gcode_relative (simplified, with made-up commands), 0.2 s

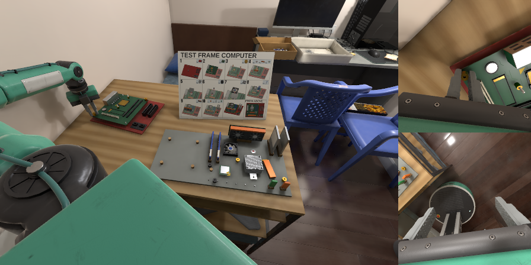R 442 -235 284, 0 0 -100, 0 -100 0, 110. L 272 836 43, 0 0 -100, 96 -30 0, 13. Base. Head 40 47. Camera 114 53 577, 52 44 -73, 64 -77 0

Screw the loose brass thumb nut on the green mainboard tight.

T2 G91 G1 X0.4 Y0.0 Z0.0 A0.1 B0.2 C-12.0 S9.4
